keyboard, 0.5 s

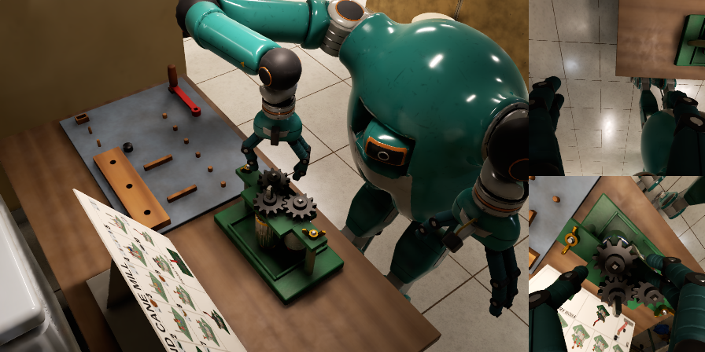R 36 728 716, 0 100 -1, 99 0 -15, 70, tips 0 -44 145, 12 43 147, -12 43 147. L 297 622 415, 0 100 0, -57 0 82, 126, tips 0 75 145, 12 -74 147, -12 -74 147. Base. Camera 928, 1 73 69, 100 -2 0

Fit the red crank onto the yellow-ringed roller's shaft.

R> a36 r21 w50 e17 x29 thumb 0 17 0 index 0 -16 0 middle 0 -16 0
